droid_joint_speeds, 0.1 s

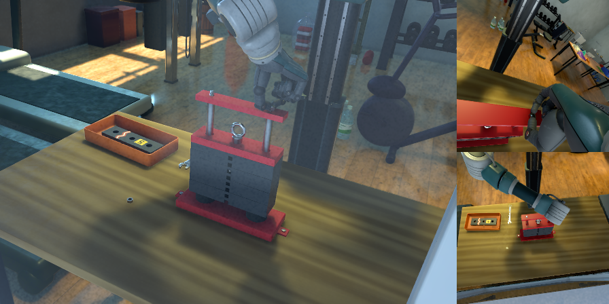R joints 85 19 -102 75 -54 83 75, 478 18 1077, 0 0 -100, -91 42 -1, 2, tips 17 34 106, 20 58 109, 7 45 63, -10 43 56, -22 42 51. Torso joints 885. Base. Camera 1184 241 1395, -80 -35 -49, -44 90 7

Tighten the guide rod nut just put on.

[0.07, 0.66, -0.12, 0.85, -0.19, -1.48, 1.88, 1.00, 0.000, 0.000, 0.000, 0.000, 0.000, 0.000, 0.000, 0.000, 0.000, 0.000, 0.000, 0.000, 0.000, 0.000, 0.000, 0.000, 0.000, 0.000, 0.00]
